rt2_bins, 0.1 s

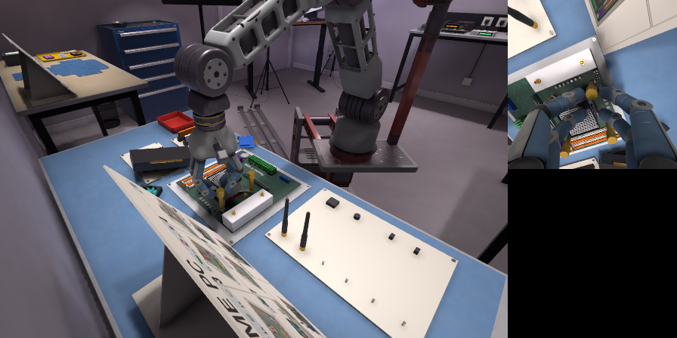R 722 -455 77, 0 0 -100, 40 -92 0, 20, tips 18 -18 146, 18 18 147, -18 17 146, -18 -17 146. Base. Camera 1159 -365 439, -81 -1 -59, -1 100 -1

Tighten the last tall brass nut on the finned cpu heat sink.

0 130 126 128 128 128 170 214 128 128 128 128 128 128 128 128 128 128 128 128 128 128 128
